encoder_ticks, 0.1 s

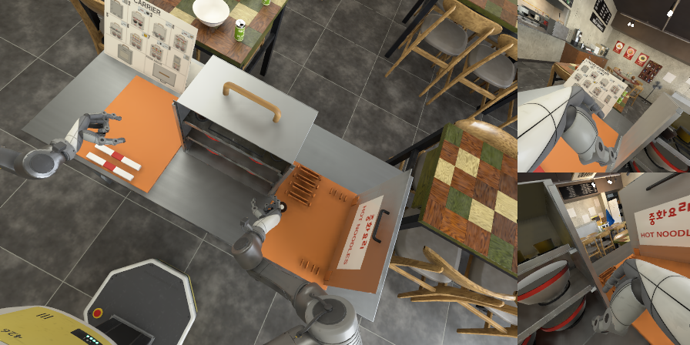R joints 81 60 -133 112 -16 -65 -150, 670 -258 144, 65 49 -58, 62 -79 3, 31, tips 13 18 134, 16 84 135, 7 47 80, -11 43 71. L joints 88 80 -131 130 -27 -60 -153, 605 260 276, 63 -63 -46, -71 -71 0, 40, tips 12 -12 134, 16 -90 136, 7 -47 80, -11 -43 71. Torso joints 808. Base. Camera 382 -204 1077, 37 1 -93, 44 -88 17
2969,2732,538,3317,1871,1307,339,31,13,18,134,16,84,135,7,47,80,-11,43,71,3047,2959,553,3524,1742,1370,304,40,12,-12,134,16,-90,136,7,-47,80,-11,-43,71,808,0,0,2048

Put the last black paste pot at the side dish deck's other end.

2921,2775,549,3239,1784,1395,367,31,13,18,134,16,84,135,7,47,80,-11,43,71,3048,2960,554,3525,1744,1371,302,40,12,-13,134,16,-90,136,7,-47,80,-11,-44,70,807,0,0,2048
